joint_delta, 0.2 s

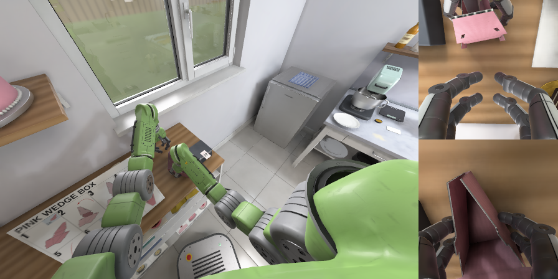R joints -25 3 34 64 147 106 56, 534 16 892, 20 10 -97, -44 90 0, 47, tips 18 -41 147, 18 21 144, -18 43 149, -18 -45 149. L joints -11 35 30 40 131 133 78, 639 89 1016, -1 0 -100, -44 90 0, 16, tips 18 16 147, 18 -16 146, -18 -16 147, -18 16 147. Torso joints 816. Base. Camera 108 -23 1658, 61 -20 -77, -31 -95 0

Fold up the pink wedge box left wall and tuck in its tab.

R500500500500500500500480t500513498i500484497m500489497r500513497 L500500500500500500500501i500500500m500500500r500500501 B500500500
